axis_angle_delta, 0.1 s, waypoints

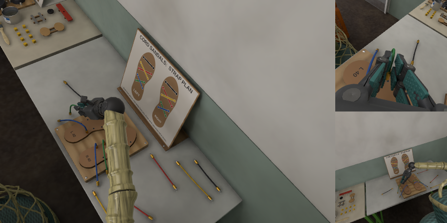R 622 48 138, -34 70 -63, 90 44 1, 10. Base. Camera 456 -715 1206, 37 43 -82, 83 -55 8

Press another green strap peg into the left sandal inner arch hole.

position: 0.6 -3.1 -4.1; rotation: -0.77 -0.13 0.63 0.7; gripper: 0.0
base: 0.0 0.0 0.0
